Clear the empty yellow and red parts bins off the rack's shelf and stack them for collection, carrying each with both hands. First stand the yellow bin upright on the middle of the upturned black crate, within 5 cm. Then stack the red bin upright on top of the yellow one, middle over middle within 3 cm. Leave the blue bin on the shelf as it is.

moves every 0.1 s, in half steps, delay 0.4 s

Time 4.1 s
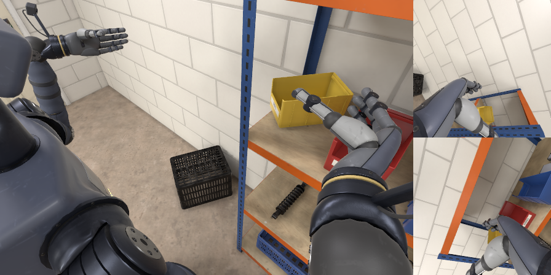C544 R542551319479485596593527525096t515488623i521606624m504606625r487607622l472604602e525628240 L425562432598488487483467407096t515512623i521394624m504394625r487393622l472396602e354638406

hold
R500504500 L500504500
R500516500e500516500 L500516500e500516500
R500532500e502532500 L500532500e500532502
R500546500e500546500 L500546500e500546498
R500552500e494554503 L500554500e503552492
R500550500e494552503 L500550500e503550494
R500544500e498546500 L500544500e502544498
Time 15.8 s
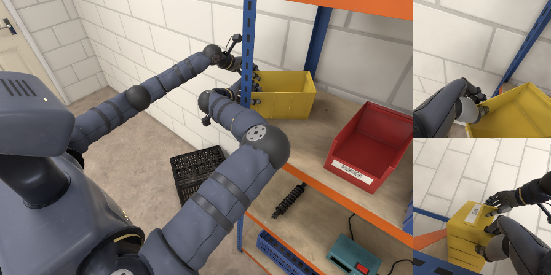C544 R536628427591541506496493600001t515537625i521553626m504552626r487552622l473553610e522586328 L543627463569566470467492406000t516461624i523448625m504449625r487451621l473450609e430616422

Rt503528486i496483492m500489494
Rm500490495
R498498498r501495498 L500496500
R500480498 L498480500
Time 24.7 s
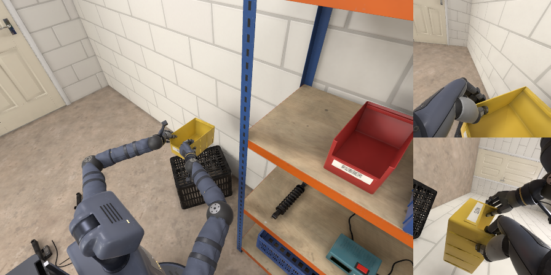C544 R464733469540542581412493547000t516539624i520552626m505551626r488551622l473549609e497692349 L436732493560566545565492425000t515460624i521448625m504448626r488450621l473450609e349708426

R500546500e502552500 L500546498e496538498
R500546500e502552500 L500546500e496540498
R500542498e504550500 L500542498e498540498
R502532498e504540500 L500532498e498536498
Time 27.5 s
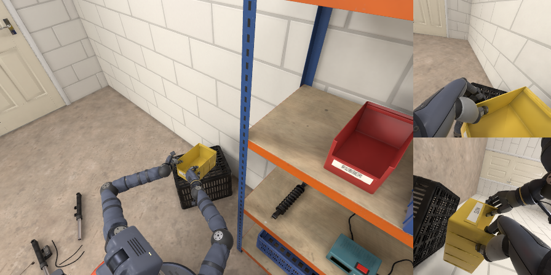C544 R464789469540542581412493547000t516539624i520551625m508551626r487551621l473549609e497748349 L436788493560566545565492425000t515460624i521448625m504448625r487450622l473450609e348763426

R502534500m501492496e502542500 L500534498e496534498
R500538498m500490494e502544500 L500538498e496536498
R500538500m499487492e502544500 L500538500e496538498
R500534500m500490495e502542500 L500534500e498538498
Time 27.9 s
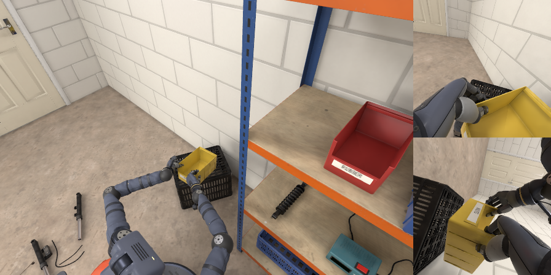C544 R464799469540542581412493547000t515539624i520551625m503550626r487551621l473549609e497758349 L436798493560566545565492425000t515460624i521448625m504448625r487450622l473450609e348773426

R500530500m502494497e502540500 L498530498e498534498
R500530500e504538500 L498532498e496530498
R502530500e502538500 L500530500e498530500
R500532500m501491495e502540500 L500532500e498536500
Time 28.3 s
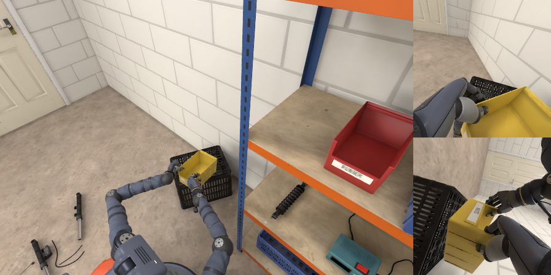C544 R464807469540542581412493547000t515539624i520551625m501550626r487551621l473549609e497766349 L436806493560566545565492425000t515460624i521448625m504448625r487450622l473450609e348781426

R500532500e502538500 L500530498e498540500
R500526500e502534500 L500526498e496536498
R500518500i499486494m502492496e504526500 L500518500e498522500
R500510500 L500512500e496510498
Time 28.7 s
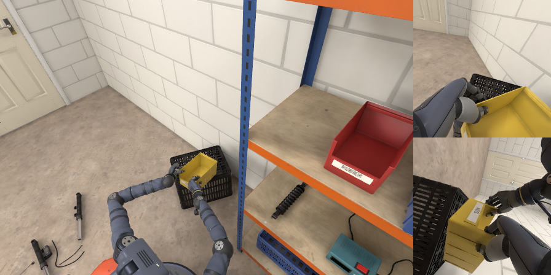C544 R464814469540542581412493547000t515539624i520551626m503551626r487551621l473549609e497773349 L436814493560566545565492425000t515460624i521448625m504448625r487450622l473450609e348788426

Rt501527488i500485493 Le498508498
R500500500i502482492m501491495
L500500498
hold
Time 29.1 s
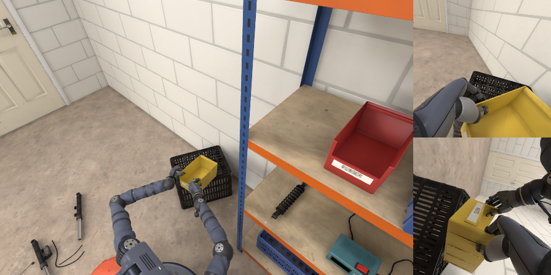C544 R464820469540542581412493547000t515539624i518551625m503551626r487551621l473549609e497780349 L436819493560566545565492425000t515460624i521448625m504448625r487450622l473450609e349796426

Rt501527487i501484492m502493496
hold
R505504506506496497500i500486494r502493497 L500504500504498498500
R509512511508490495500i498489495m501491495 L500512500507492493500
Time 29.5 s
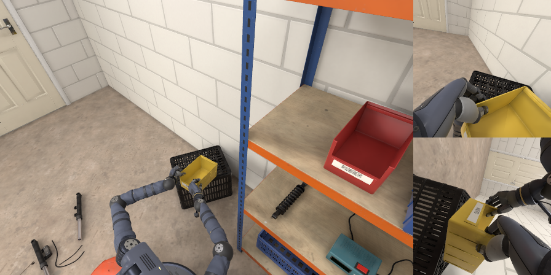C544 R464820469540542581412493547000t515539624i518551625m502551626r487551621l473549609e497780349 L436819493560566545565492425000t515460624i521447625m504448625r487450622l473450609e349797426

R511524511508490495500t499527488i497490496m501491495 L500524500507492493500
R507530507506492497500 L500528500506494495500i498521489m500505497r501502499
R504532504504496500500t500526488i498487495m502492496 L500530500
R500526502i499485494 L500528500
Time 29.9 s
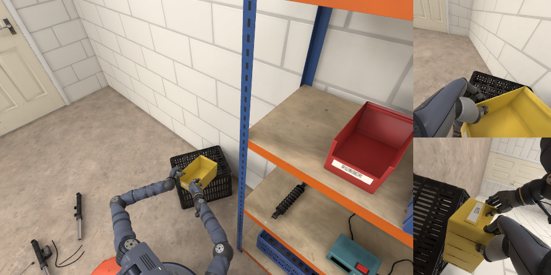C544 R465821470539540583411493545000t516539624i523551625m503551626r487551621l473549609e497782349 L436820493560565547567492426000t515460624i521447625m504448626r487450622l473450609e349797426

R500520502502500500500 L500520500
R500516500i499485493m502491495 L500516500
Ri498488495 L500510498
R500502500m501490495 L500504498
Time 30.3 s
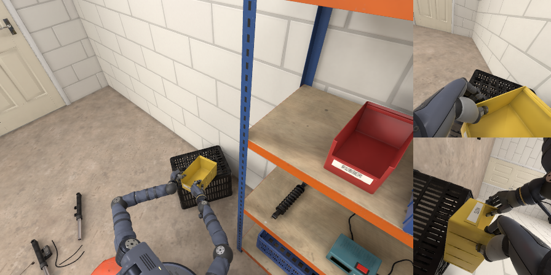C544 R466827472536537586409494541000t515539624i520552626m503551626r487551621l473549609e497789349 L436826494559562552570493429000t515460624i520448625m503448625r488450622l473450609e350800426

Ri499487494m500489494 Lt505471486m501505498r500501500
Ri497488495
R500502500t500523490i497491496m501492496r501494497 L500502500
R500500500t500510497i499496499m501497499r500498499
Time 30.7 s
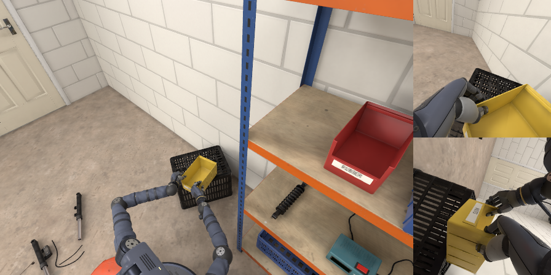C544 R466830472537536586409495541000t515539624i522551626m505551626r487551621l473549609e496793349 L436829494559561552570493429000t515460624i520448625m503448625r488450622l473450609e349801426

Rt501500500i501500500m501500500r500501500 L500500500
Rt500498500i501502500m500502500r500502500l500502500
Rt500498500i501503500m500503500r500503500l500504500
Rt500497500i501504500m500504500r500504500l500505500
R500498500t500490500i501511500m501511500r501508500l500516500
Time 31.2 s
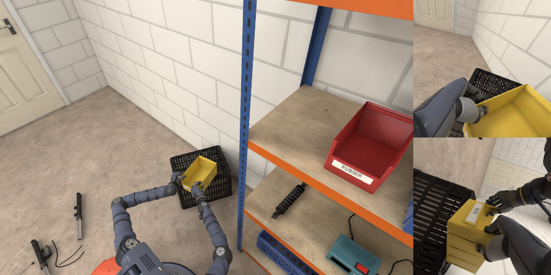C544 R466830472536536586409494541000t515538624i522552626m503551626r487551621l473549609e496793349 L436829494559561552570493429000t515460624i520448625m504448625r488450622l473450609e349801426

R497488494t500484500i499512499m501513499r501513500l500521500
R497474488t500489500i499514500m501511499
R498454480i498509500m500509500r500510500l500509500
R499438470m500506500r499507500l500503500
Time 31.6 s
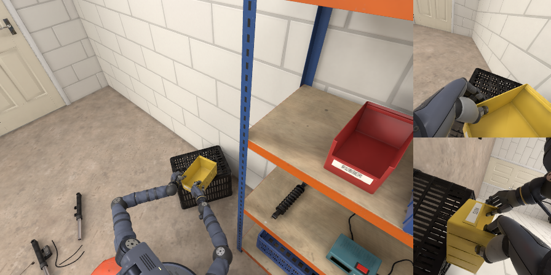C544 R466830472536536586409494541006t515534624i523556626m503555626r487556621l473554609e496793349 L436829494559562552570493429000t515460624i520448625m504448626r488450622l473450609e349801426

R510440457 L502500504500496500500
R527452449 L503498510500488500500
R541470444 L508498517500482500500
R549482443 L508498523500476500500r500503499e548514518
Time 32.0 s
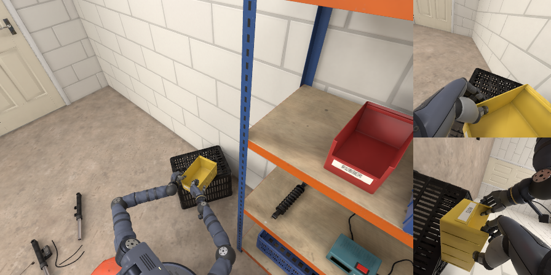C544 R465823469536536586409494541034t515522624i522571626m504570625r488570621l472574610e500788347 L436829494559562552570493429000t515460624i520448625m504448626r488450622l473450609e349800426

R553490443 L510500525500472498500i499519490r500504498l500501499
R555494443 L510500525500470498500
R548496451 L510500525500470500500
R539500462 L510500525500470500500
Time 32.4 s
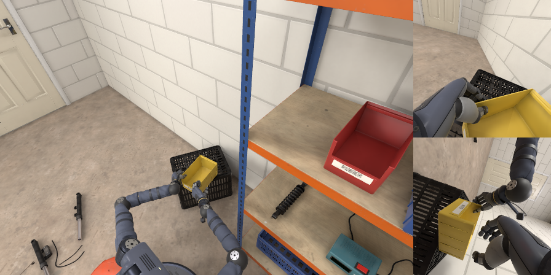C544 R472813457536536586409494541035t515521624i521572626m504572625r487573621l472574610e512779340 L437829496554562557576493436000t514461624i520449624m504448626r488448622l472450610e353803427

R522502478 L508500525500470500500
L509500527500470500500
R500500500 L508500523500472500500
L508500519500476498500
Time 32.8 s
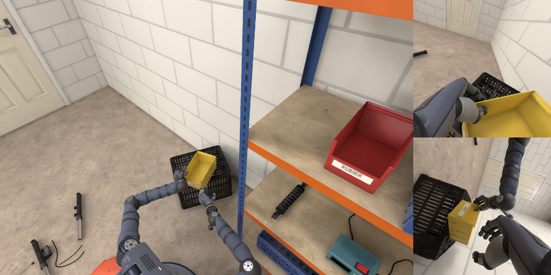C544 R481812447536536586409494541035t515521624i521572626m504572625r487573621l472574610e525777329 L438829502542562566587493451000t514461624i521449624m504448626r487448622l472450609e366806431

L507500515500482498500
L505502512500488500500
L503502506502492500500
hold
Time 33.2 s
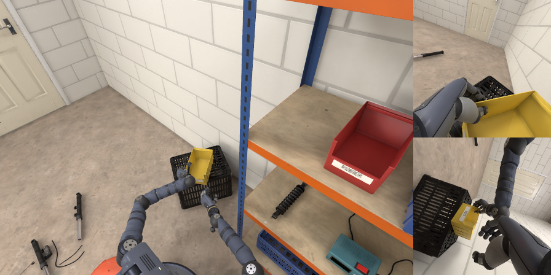C544 R484812444536536586409494541035t515521624i521572626m504572625r487573621l472574610e527777326 L439829507527562574596493471000t514461624i521449624m504448626r487448622l472449609e379808432

hold
Lt503482493i499511495m500503499r501503499l501501500
Lt501497499i500502499m500501500r500501500l500501500
Lt500501500i500499500m500499500r500499500l500499500
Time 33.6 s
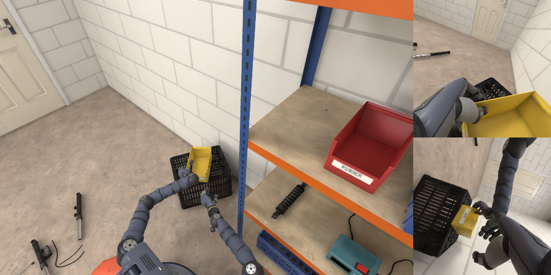C544 R484812444536536586409494541035t515521624i521572626m504572625r487573621l472574610e527777326 L440829510519561577598493481000t514461624i521449624m504448626r487448622l472449609e386809432

L500502502t500502500i500497500m500497500r500497500l500498500
Lt500502500i500496500m500496500r500496500l500497500
L500498500t500505500i500494501m500492500r500493499l499490500
L500486496t501514500i500485501m500486500r500484499l498483500
L499472492i501485501m500488499l500483500
L497454486m500490500r500490500e495478507
L494442482m500495500r500495500l501494500e491472507
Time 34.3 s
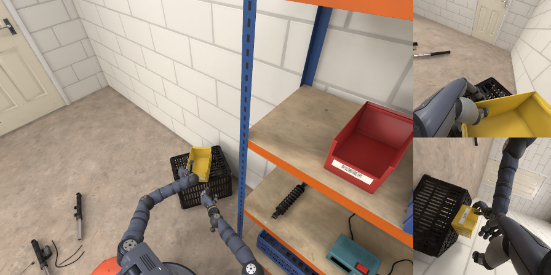C544 R484812444536536586409494541035t515521624i521572626m504572625r487573621l472574610e527777326 L440829510519561577598493481004t514464624i520446624m504445626r487445622l473447609e386809432

L495444484i500498500
L497458488
L499478494
L500492498
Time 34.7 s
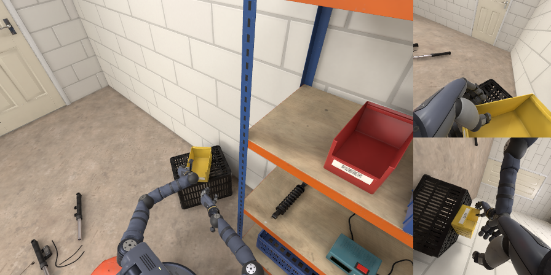C544 R484812444536536586409494541035t515521624i521572626m504572625r487573621l472574610e527777326 L440824508519561577598492481032t515477624i521430626m504431625r487430621l472429609e386806433

hold
hold
hold
R500494500 L500494500
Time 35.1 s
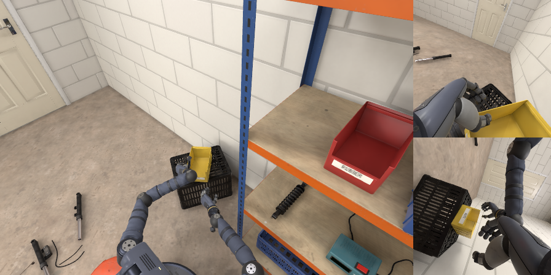C544 R484812444536536586409494541035t515521624i521572626m504572625r487573621l472574610e527777326 L439814506519561577598492481036t515478624i521428626m504428626r487427621l472426610e384803434

R500484500e500482500 L500486500e500484500
R500474498e500470500 L500474500e500472500
R500464498e500464500 L500464498e500462500
R500458500e500458500 L500458500e500458500
R500448500e498448500 L500448500e502452502
R500448500e498448500 L500448500e502454502
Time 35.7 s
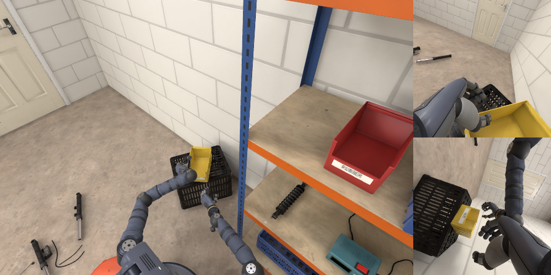C544 R484811444536536586409494541035t515521624i521572626m504572625r487573621l472574610e527775326 L439813506519561577598493481036t515478624i521428626m504428626r487427621l472426610e385802434

R500454500e500454500 L500454500e502458500
R500456500e500456500 L500454500e502456500
R500456500e500456500 L500456498e500456500
R500456500e500458500 L500456498e500456500
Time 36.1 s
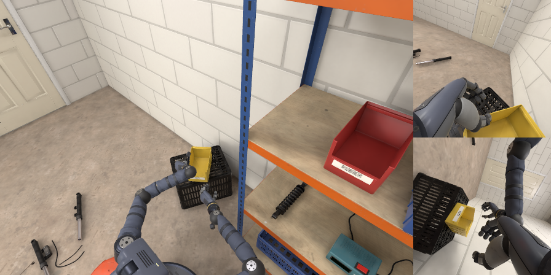C544 R484801444536536586409494541035t515521624i521572626m504572625r487573621l472574610e527766326 L439804506519561577598492481036t515478624i521428626m504428626r487427621l472426610e385792434

R500456500e500458500 L500458500e500456500
R500456500e500456500 L500456500e502456500
R500456500e500456500 L500454500e502456500
R500454500e500454500 L500452500e502454500
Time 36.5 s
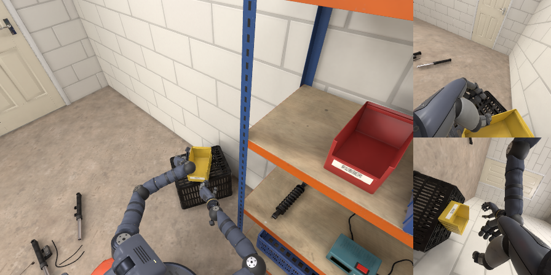C544 R484792444536536586409494541035t515521624i521572626m504572625r487573621l472574610e527756326 L439795506519561577598493481036t515478624i521428626m504428626r487427621l472426610e385783434

R500454500e500454500 L500454500e500454500
R500454498e500454500 L500454500e500454500
R500456498e500456500 L500456500e500454500
R500454500e500456500 L500454500e500454500
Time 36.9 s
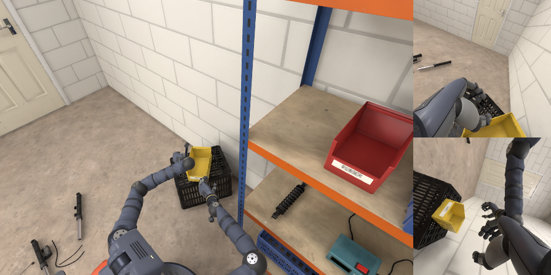C544 R484781444536536586409494541035t515521624i521572626m504572625r487573621l472574610e527746326 L439784506519561577598493481036t515478624i521428626m504428626r487427621l472426610e385773434

R500454500e500454500 L500454500e500454500
R500454500e500454500 L500454500e500454500
R500456500e500456500 L500456500e500454500
R500460500e500462500 L500460500e500458500
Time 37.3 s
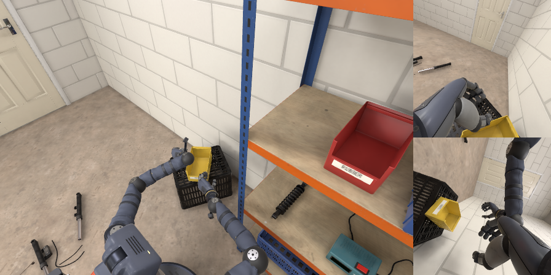C544 R484771444536536586409494541035t515521624i521572626m504572625r487573621l472574610e527736326 L439774506519561577598493481036t515478624i521428626m504428626r487427621l472426610e385763434

R500470500e502470500 L500470500e500464500
R500480500e502480500 L500480500e500474500
Re502490498
hold
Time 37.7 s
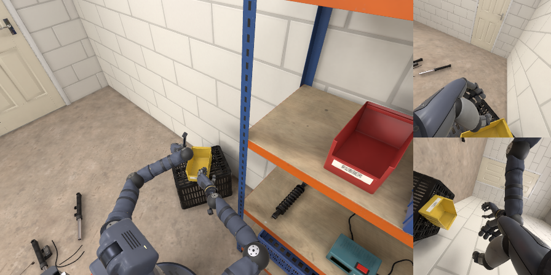C544 R484762444536536586409494541035t515521624i521572626m504572625r487573621l472574610e527726326 L439764506519561577598492481036t515478624i521428626m504428626r487427621l472426610e385753434

hold
hold
L500496498
R500494500 L500494498
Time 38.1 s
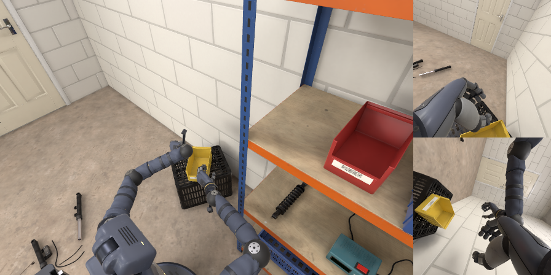C544 R484757444536536586409494541035t515521624i521572626m504572625r487573621l472574610e527722326 L439759506519561577598492481036t515478624i521428626m504428626r487427621l472426610e385748434

R500486500e500488500 L500486500e500488500
R500476500e500476500 L500476500e500474500
R500466498e500466500 L500466500e500464500
R500458498e500458500 L498458500e502460500
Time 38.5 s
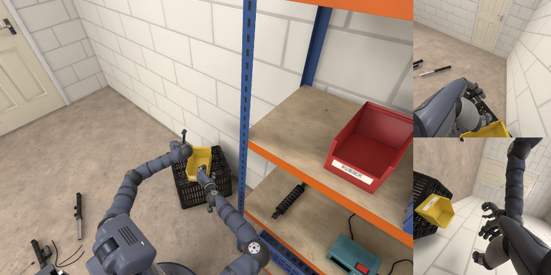C544 R484757444536536586409494541035t515521624i521572626m504572625r487573621l472574610e527721326 L439759506519561577598493481036t515478624i521428626m504428626r487427621l472426610e385748434

R500450500e500450500 L498450500e502456500
R500444500e498446500 L500446498e502452502
R500452500e500452500 L502450498e502456502
R500458500e500458500 L500456500e502458500
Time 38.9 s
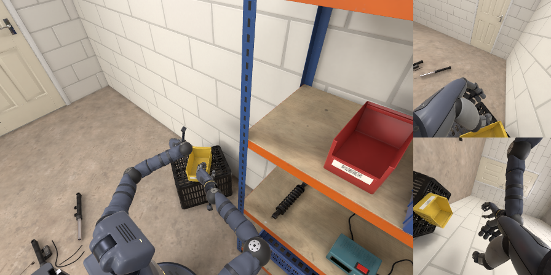C544 R484751444536536586409494541035t515521624i521572626m504572625r487573621l472574610e527717326 L439753506519561577598493481036t515478624i521428626m504428626r487427621l472426610e385743434

R500460500e500460500 L500460500e502458500
R500458500e500458500 L500458500e500456500
R500456498e500458500 L500456500e500456500
R500456500e500456500 L500454500e500456500
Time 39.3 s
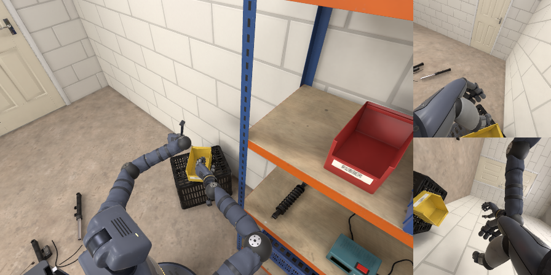C544 R484740444536536586409494541035t515521624i521572626m504572625r487573621l472574610e527706326 L439742506519561577598493481036t515478624i521428626m504428626r487427621l472426610e385733434

R500456500e500456500 L500456500e500456500
R500456500e500456500 L500456498e500456500
R500456498e500456500 L500456500e500456500
R500456498e500458500 L500456500e500456500
